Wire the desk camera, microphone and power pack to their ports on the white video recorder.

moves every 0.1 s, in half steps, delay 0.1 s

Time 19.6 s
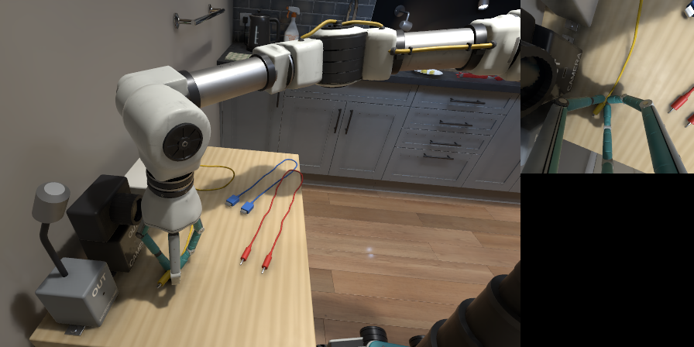C534 R467606327489599505597512478007t500488699i505503699m490506699e537523387

Rt500501500
Ri495497500
Rt500503499i496498498m503498499
R501504498t500508497i491495496m508495497
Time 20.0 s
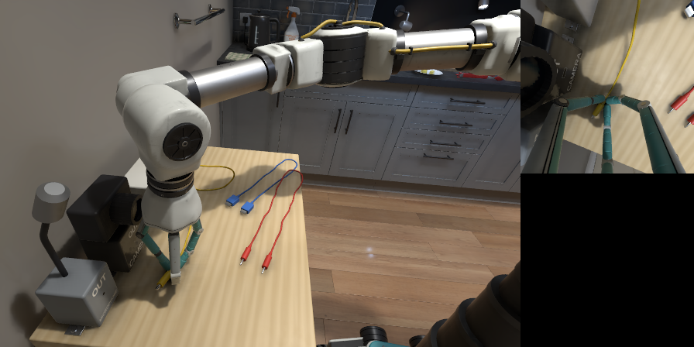C534 R467606327489599505597512478005t500488700i502502700m489506699e537523386

R501502498
R503498497
R503494497
R503488495
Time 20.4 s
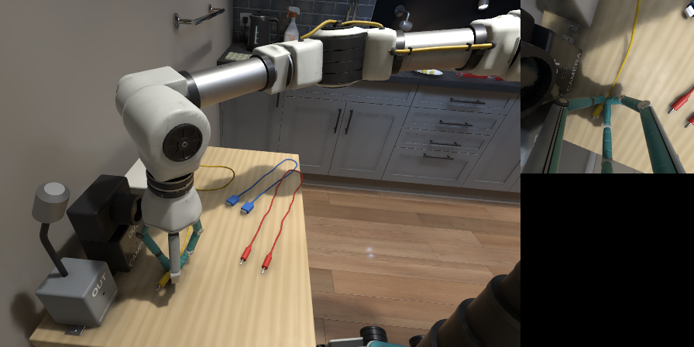C534 R467606327489599505597512478001t500490699i502502699m492504698e537524386

R503482497
R503476497
R503478497t500504499i492496496m507498498
R503482497t500505499i491495496m508497498
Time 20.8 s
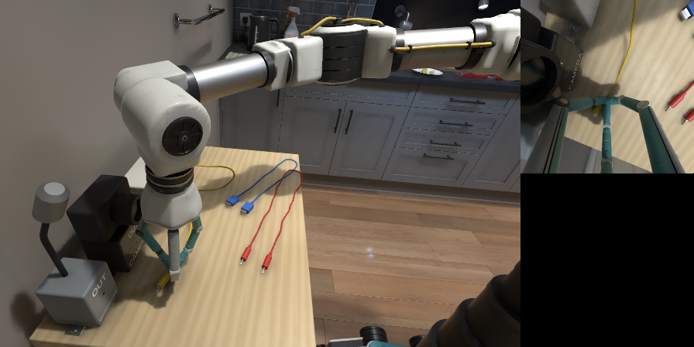C534 R467604327489599505597512478000t500493698i501501699m492503698e537522387

R503488497t500501502i498498501m502500502
Ri502500500
Rt500504501i501500500m504499501
Rt500506499m506497499
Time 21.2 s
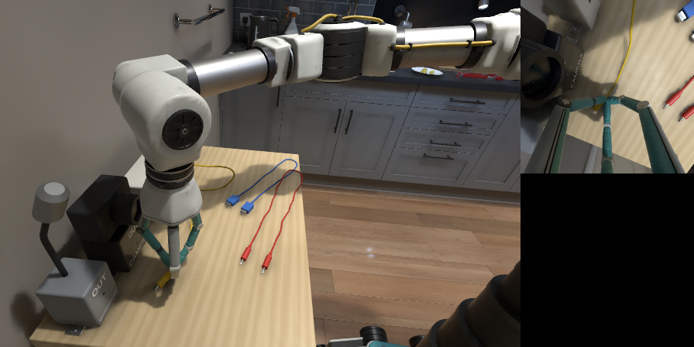C534 R468602327489599505597512478001t500492700i502502700m492504700e537521387

Rt500507497i492494496m509495496
Ri493495497m507496497
Rt500505498
Ri494495497
R505496503t500501499i498498498m503499498
R508494506t500494500i506502499m497502499
R509494510t500491500i510504500m494504500
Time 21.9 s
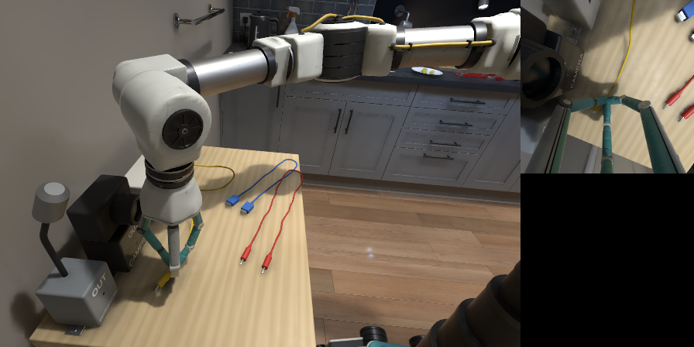C534 R468602327489599505597512478000t500494700i503503700m493503700e537521387

R509494510t500492500m494504500
R509494510
R508494508
R507494504
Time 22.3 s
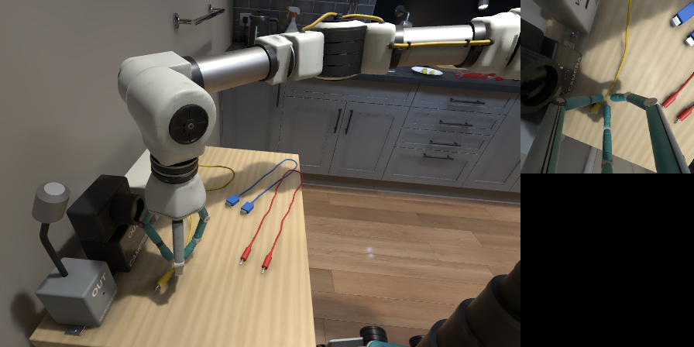C534 R469601329489599505597512478017t500485699i513507700m487507699e538521390

R505496503
hold
hold
hold
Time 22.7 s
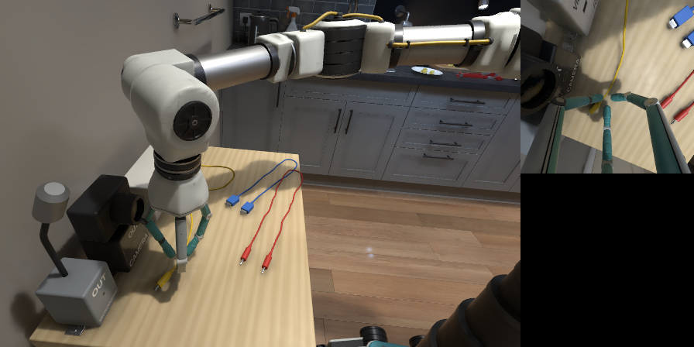C534 R469601330489599505597512478017t500485699i513507700m487507699e538521391

R498500492
R494504485500502502500
R490508478500504502500
R488510476
R491512480500504500500
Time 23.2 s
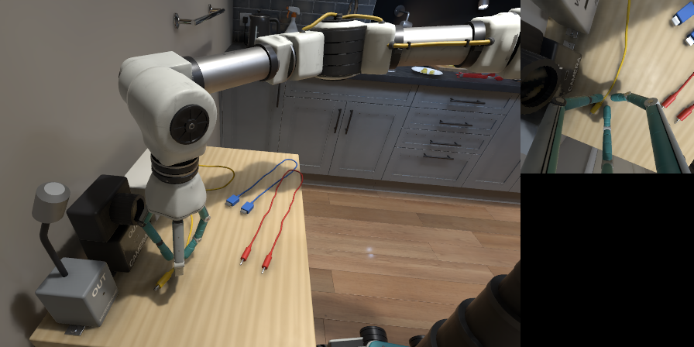C534 R468602328489599505597512477017t500485699i513507700m487507699e538521389

R492516485
R496516493
R499516496t500502500i497498500m502499500
R500512498t500504500i495497500m504498500
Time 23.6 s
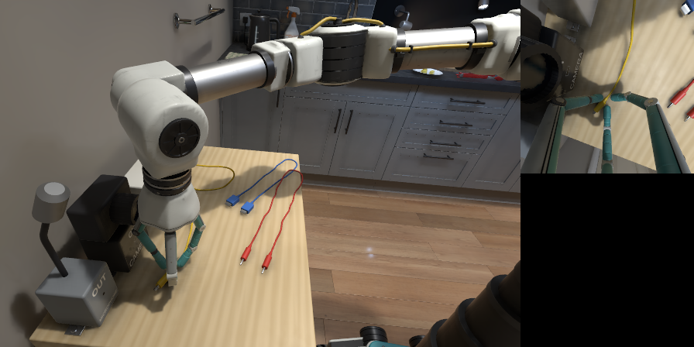C534 R467604326489599505596512475017t500485699i513507700m487507699e537523385

R501508498t500504500i495497500m504498500
R501506498t500504500i495497499m504498500
R502506500t500499500i495497500m499500500
R502506500t500499500i495497500m499500500
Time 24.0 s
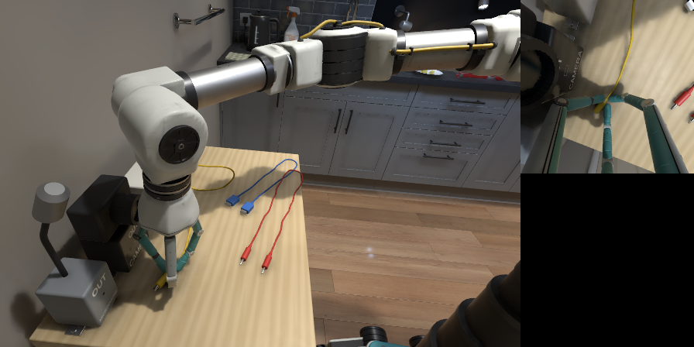C534 R466606326489599505596512475009t500488700i508504700m490506699e537523385

Ri495497500
R502506500i495497500
Ri495497500
Ri498499500
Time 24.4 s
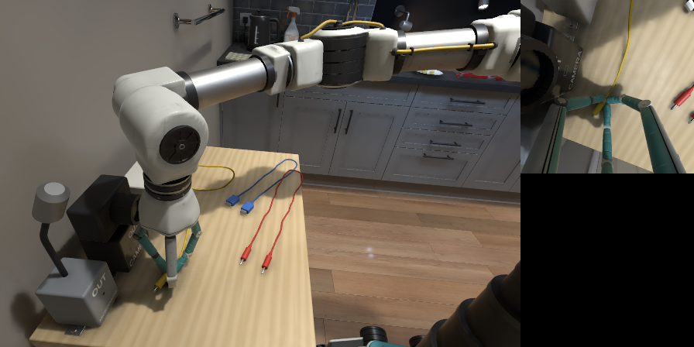C534 R467606326489599505596512475007t500487700i504502700m490506699e537523385

Rt500507497i492496496m508496497
Rt500514495i485492492m516492494
R501504498t500517493i480489489m520489491
R501500498t500512496i485491493m513493495
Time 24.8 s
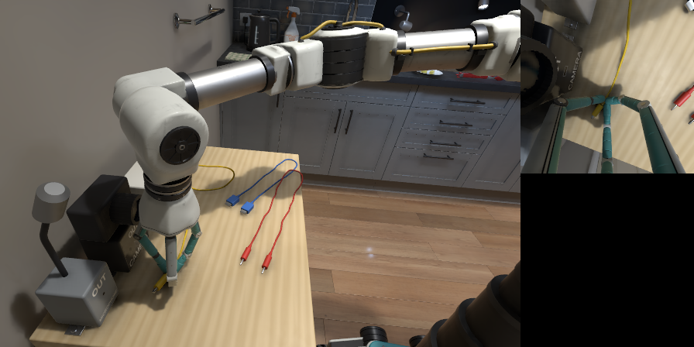C534 R467606326489599505596512475001t500489698i502501699m493503698e537524385

R501498498t500506499i492495497m505498499
R501494498t500505499
R503490497
R505482497t500506498
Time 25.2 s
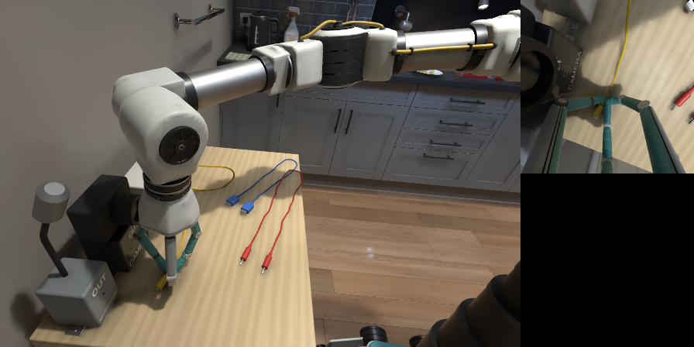C534 R466606326489599505596512475001t500489699i502501699m493504698e537523385

R505478497
R503478497
R503482497
hold
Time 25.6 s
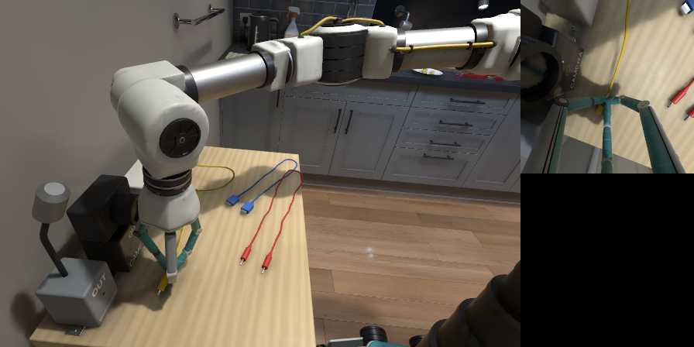C534 R467604326489599505596512475000t500490698i501501699m493504699e537522386

hold
hold
hold
R513496503497502497500
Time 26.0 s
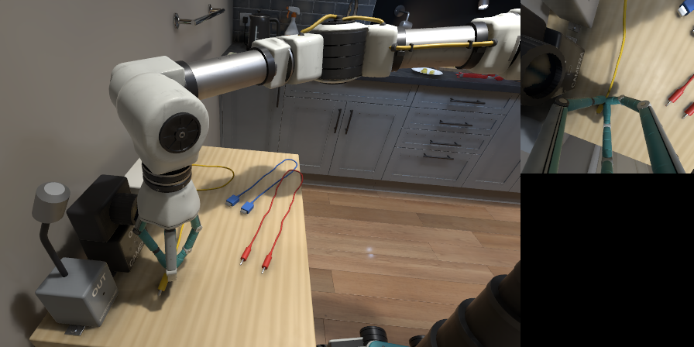C534 R467602326489599505596512475000t500491698i501501699m493504699e537521386

R525496508490504494500
R536496514486506491500
R539498517483506490500i491495496m507497497
R534504514485506489500t500505499
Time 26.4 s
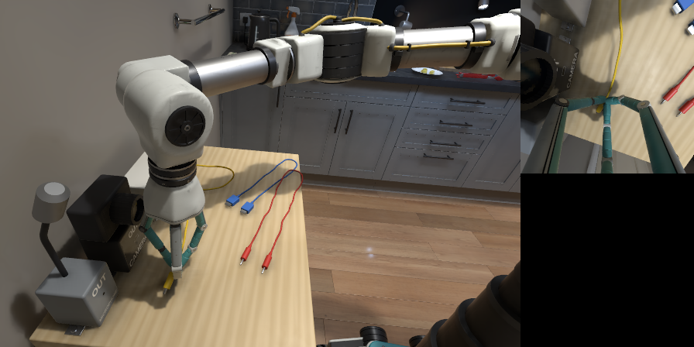C534 R470602327492600501596508473000t500491698i501501699m493504699e538522390

R527512508490504492500
R515516503495502495500t500499501i499499500m500501501
R508516498t500503501i497498500m502499501
R504512499t500498501m503499501
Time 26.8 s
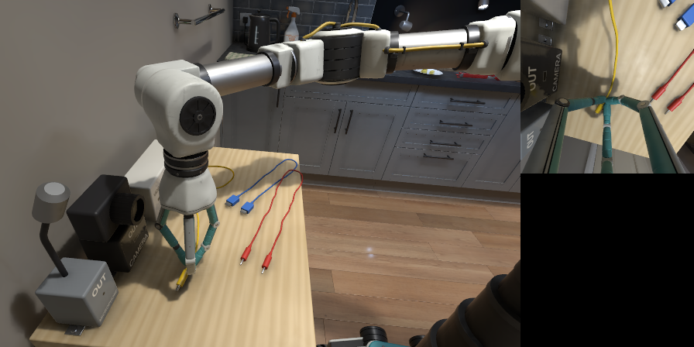C534 R475604328496600494595502470000t500491699i502500699m493504699e540525396

Ri508505500m499501500
R502502500t500493499i512507499m493504499
R502500501t500493500
R503498503t500494500
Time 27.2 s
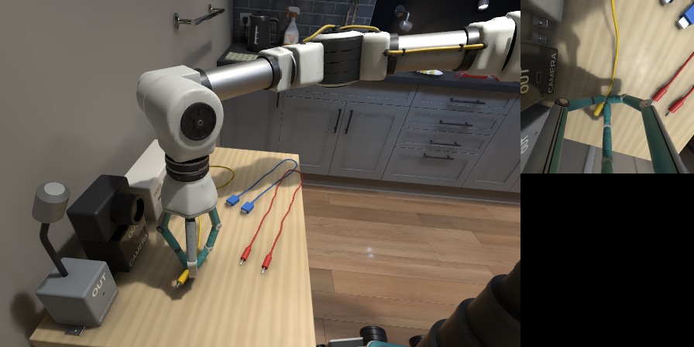C534 R475605328497600494595501470009t500488699i508505699m490505699e540526396

R505494503t500499500
R505488503
R505482503
R502476501
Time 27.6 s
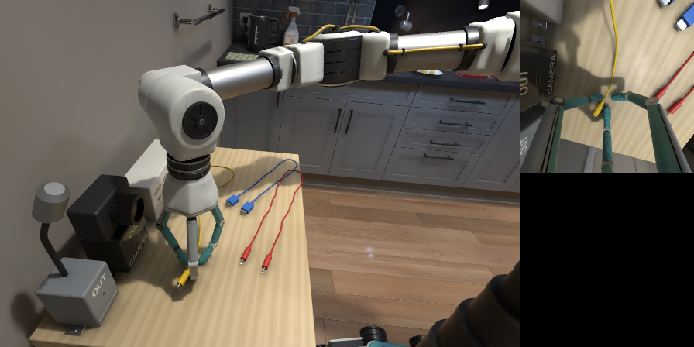C534 R476605329497600494595501470020t500483699i514508699m486508699e540526397

R504476499
R503482497
R503488497
hold
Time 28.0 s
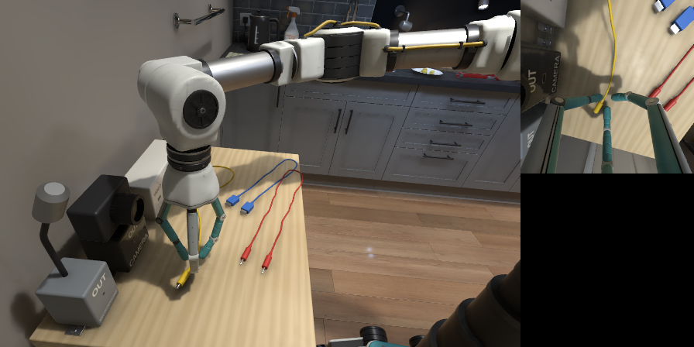C534 R476602330497600494595501470020t500483699i514508699m485508699e540525398

hold
hold
R499500494502494500500
R496502491506488499500
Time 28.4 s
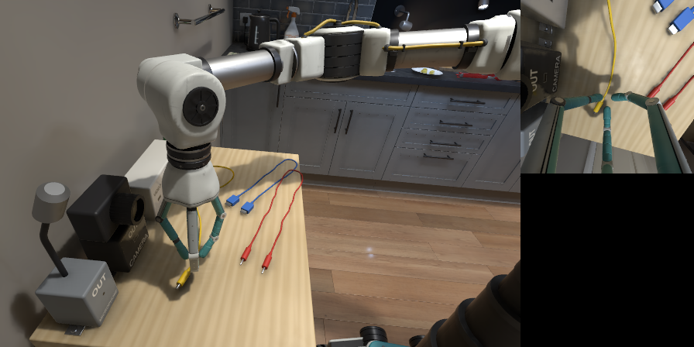C534 R476601330497600494595501470020t500483699i514508699m485508699e540524398

R494506485509480496500
R491510481511478495500
R493514481509480496500
R495516487506486499500
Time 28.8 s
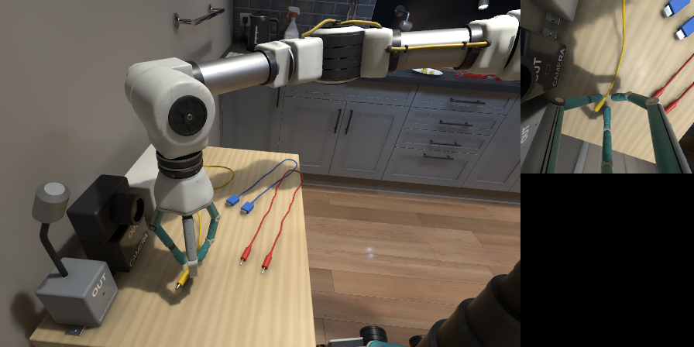C534 R475603328500600499598500481020t500483699i514508699m485508699e539524392

R499516494504492499500
R501516498t500502500i498499500m502499500
R501512498t500504500i496498500m504498500
R501508498t500504500
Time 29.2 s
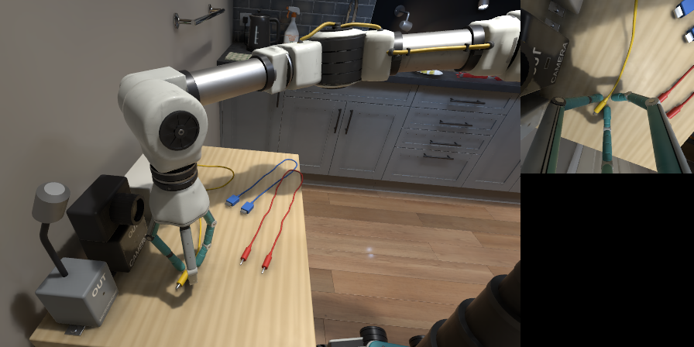C534 R474606327501600501599499485018t500485699i513507699m486508699e538524388

R502504500t500504500i496498500m504498500
R504506499t500499500i496498500m499500500
Ri496498500m499500500
R502506500i496498500
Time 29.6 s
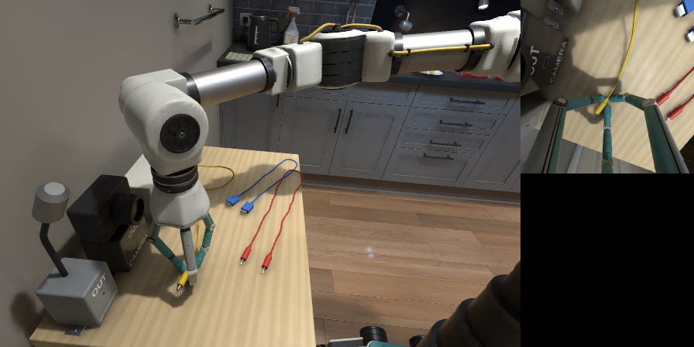C534 R474606327500600501599500486012t500487699i509505699m488507699e538525388

Ri496498500
Ri496498500
Ri496498500
Ri496498500
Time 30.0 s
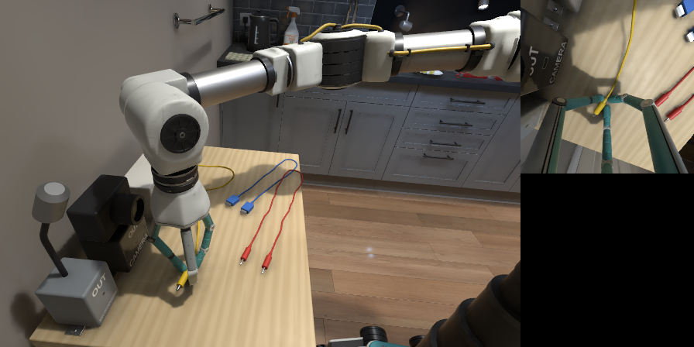C534 R474606327500600501599500485011t500486699i506504699m488506699e538525388

Ri496498500
R501504498i496497500
R501502498
R501500498i496497500
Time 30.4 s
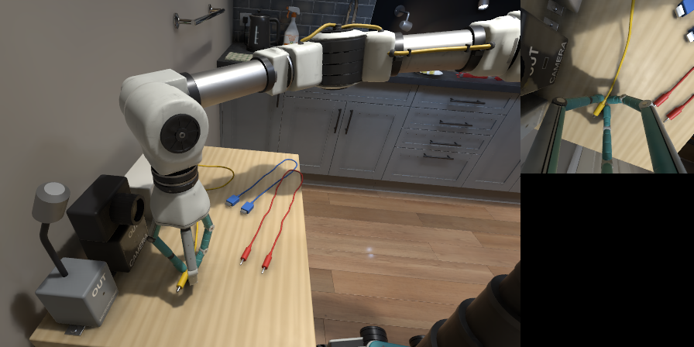C534 R474606327501600501599500485009t500486699i504502699m488506699e538525388

R501496498i496497500
R501490498i496497500
R501484498t500506498i494496497m507496498
R501478498t500512496i487492493m514492495
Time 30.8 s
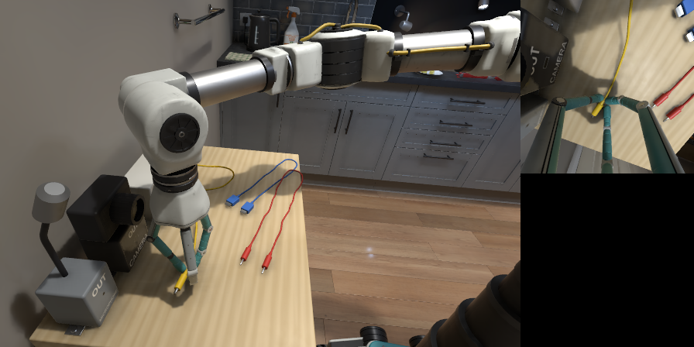C534 R474606327501600501599500485007t500485699i500501700m488507699e538525388

R501478498t500510497i490494494m511494496
R501482498t500507498i492495496m506497498
Rm506497498
R504494499
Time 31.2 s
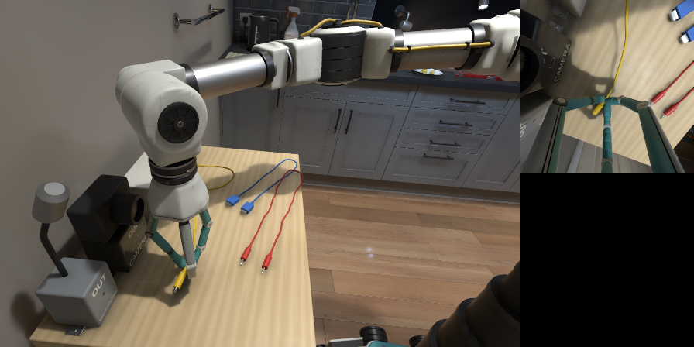C534 R474603327500600501599500485002t500488698i500501699m492505698e538523388

R504496499
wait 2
R501498498
R501492498
R501480498
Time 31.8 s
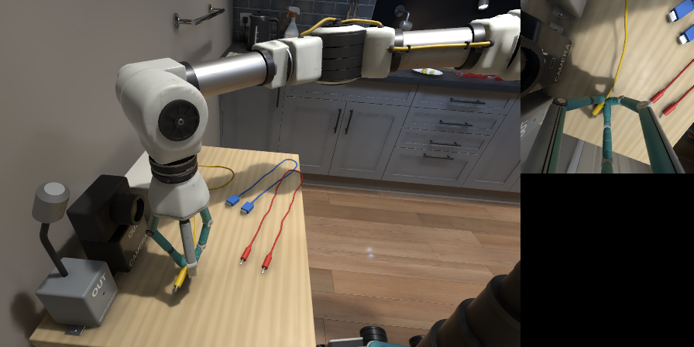C534 R474602327501600501599500485002t500488698i500501699m492505698e538523389

R502464508500504502500
R504448526500512502500
R504446552501522504500
R504454577499532504500
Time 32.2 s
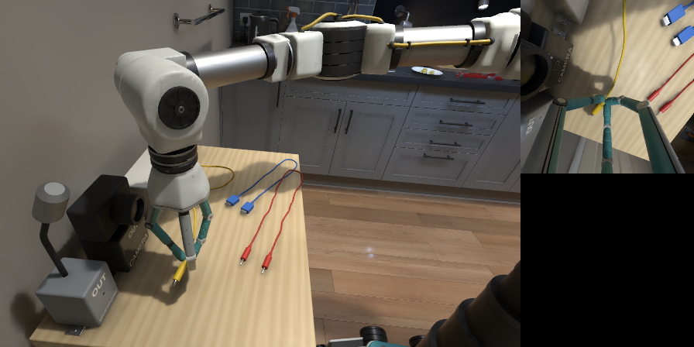C534 R474598328500600501599500483002t500488698i500501699m492505698e538521391

R504466594499538506500
R502474602499542506500
R503480606499544506500
R503484606498544507500
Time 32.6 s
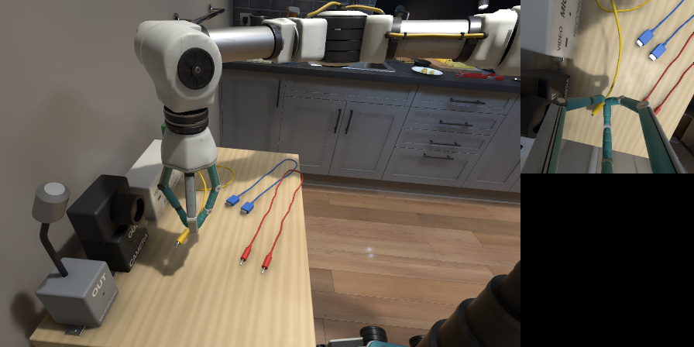C534 R474591343497600501593504464002t500488698i500501699m492505698e542518404

R505488606498544507500
R505492606498544507500
R503494606498544507500
R503494606498544507500
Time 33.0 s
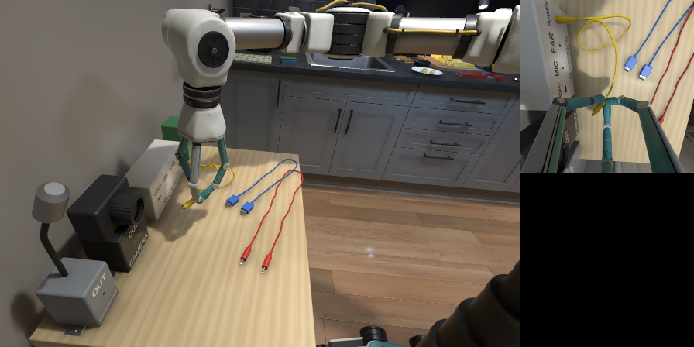C534 R475590361493600501580506441002t500488698i500501699m492505698e549517418

R503496606498544507500
R503498606498544507500
R503500606496544507500
R505500606496544507500
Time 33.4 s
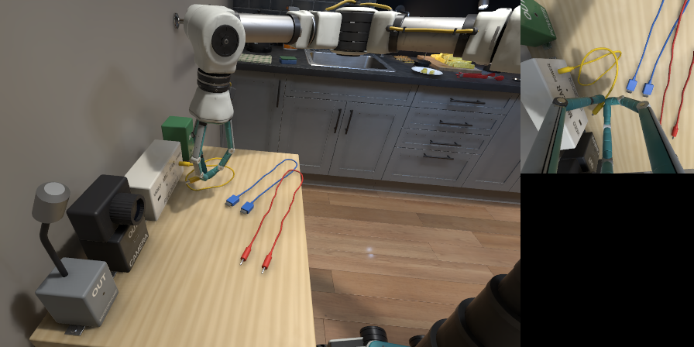C534 R475589380489599501562508422002t500488698i500501699m492505698e557517429

R505500608494544508500
R503502606494544508500
R503504606494544508500
R503506606494542508500
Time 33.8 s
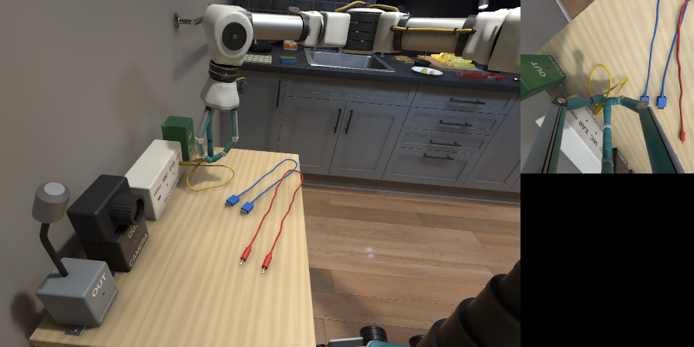C534 R475590398485599501540507408002t500488698i500501699m492505698e565518438

R503508606494542508500
R503512604494542508500t500505499
R495516592494538508500
R484520570495528505500
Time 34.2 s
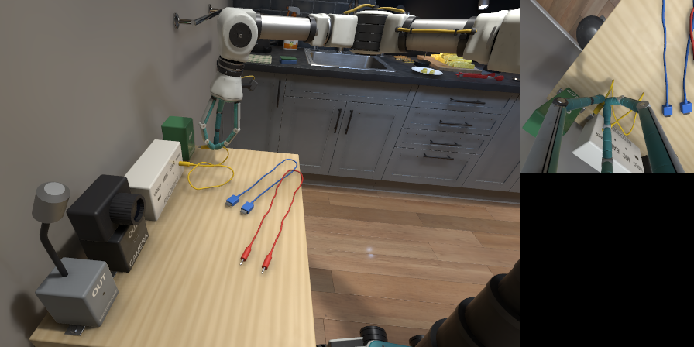C534 R475592417481598501515504401002t500488699i500501699m492505698e573519445

R475520543497518505500t500506498
R476518518
R481510505
R490506500
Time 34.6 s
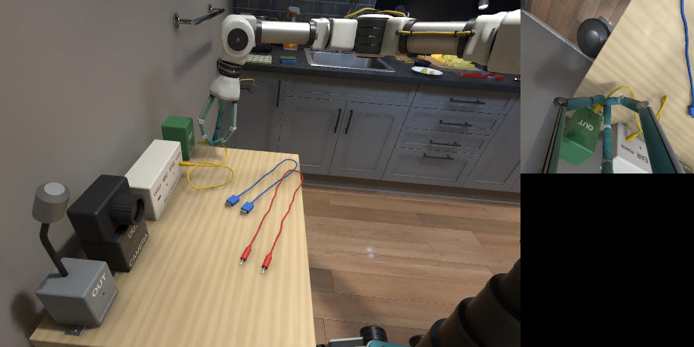C534 R471595426479598501502502400002t500488699i500501699m492505698e574521445

R496502499
hold
hold
hold
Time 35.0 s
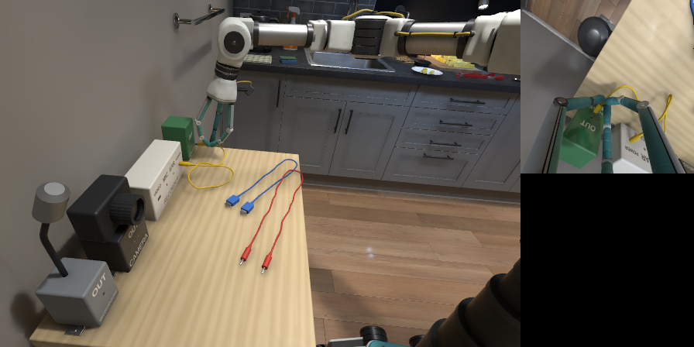C534 R469596427478598502502502400002t500488699i500501699m492505698e573521444

R501496498
hold
hold
hold
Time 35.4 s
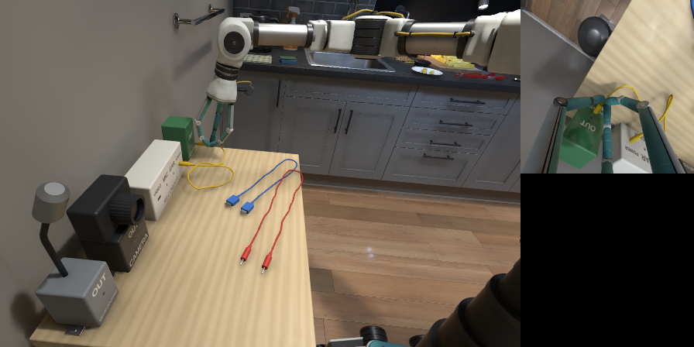C534 R469597427478598502502502400002t500488699i500501699m492505698e573521444

hold
hold
hold
hold
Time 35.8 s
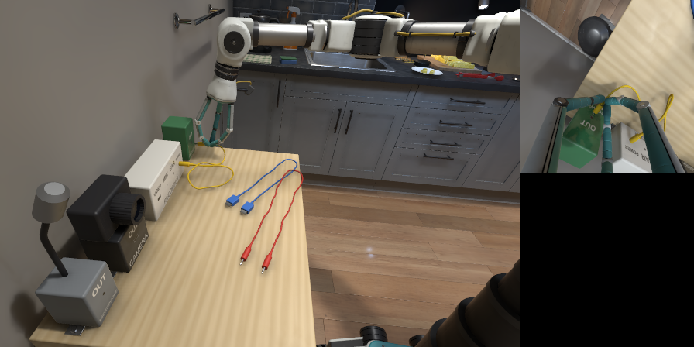C534 R469596427478598502502502400002t500488699i500501699m492505698e573521444

hold
hold
hold
hold
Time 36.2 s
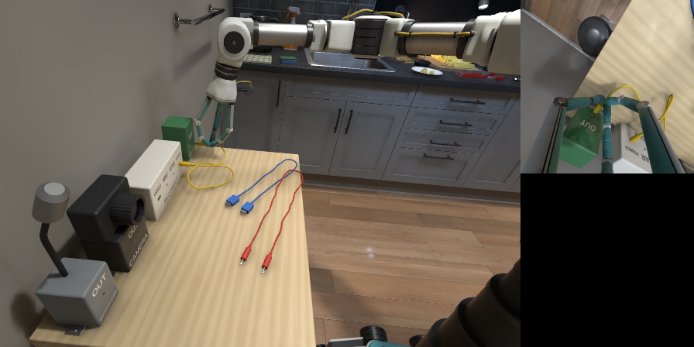C534 R469596427478598502502502400002t500488699i500501699m492505698e573521444

hold
hold
hold
hold
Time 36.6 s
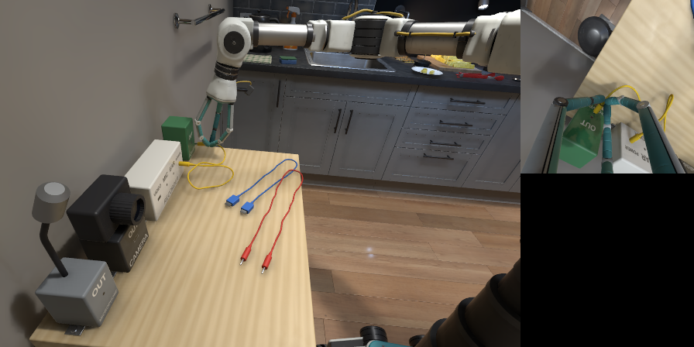C534 R469596427478598502502502400002t500488699i500501699m492505698e573521444

hold
hold
hold
hold
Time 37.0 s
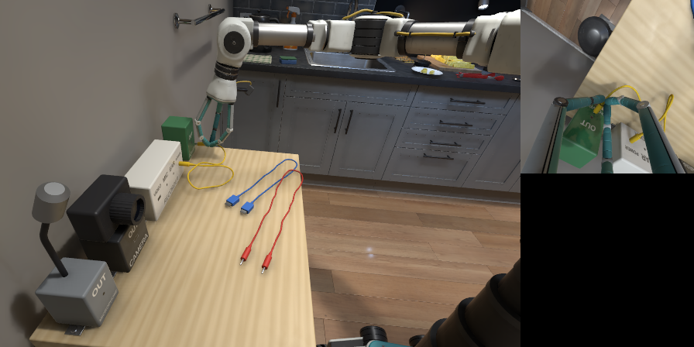C534 R469596427478598502502502400002t500488699i500501699m492505698e573521444

hold
hold
hold
hold
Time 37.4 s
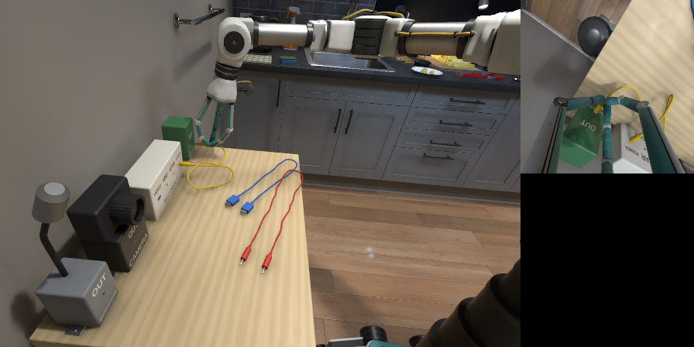C534 R469596427478598502502502400002t500489699i500501699m492505698e573521444

hold
hold
R503500497499502506500
R505502495499504513500
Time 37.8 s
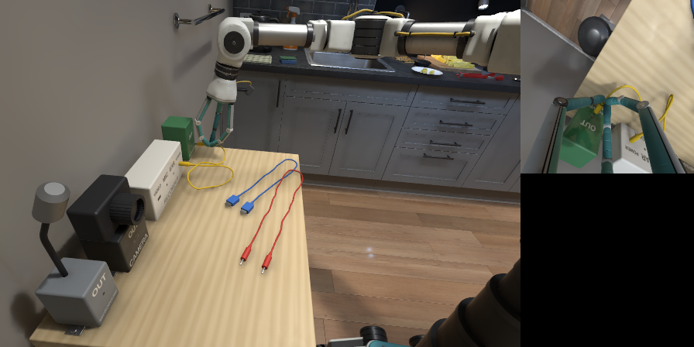C534 R469596427478598502502502400002t500489699i500501699m492505698e573521444

R507502494498508519500
R509502496499508523500
R507502496499508521500
R505504497498506519500
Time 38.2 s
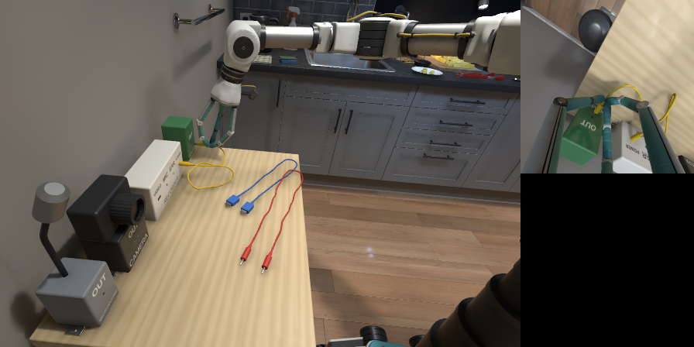C534 R469597426470595502498502400002t500489699i500501699m492505698e578522448

R505502495499504513500
R503500495500502508500
hold
hold
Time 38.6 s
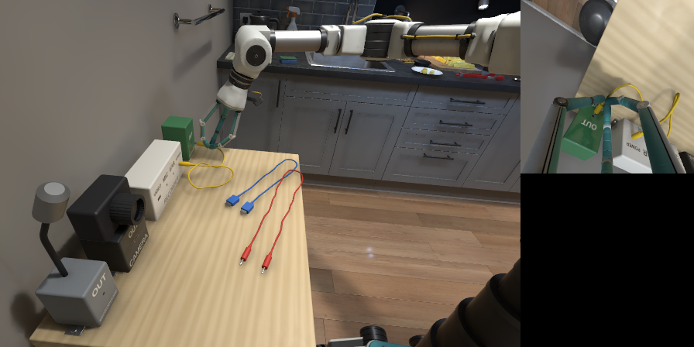C534 R469598426461592503495501400002t500489699i500501699m492505698e583523450

hold
hold
hold
hold
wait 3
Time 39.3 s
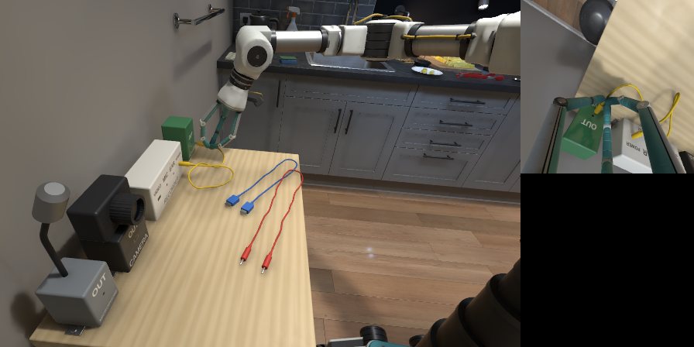C534 R469598426461592503495501400002t500489699i501501699m492505698e583524451

hold
hold
hold
hold
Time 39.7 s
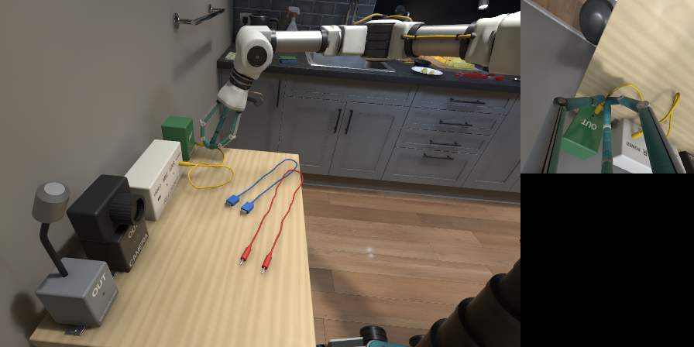C534 R469598426461592503495501400002t500489699i501501699m492505698e583524451

hold
hold
hold
hold
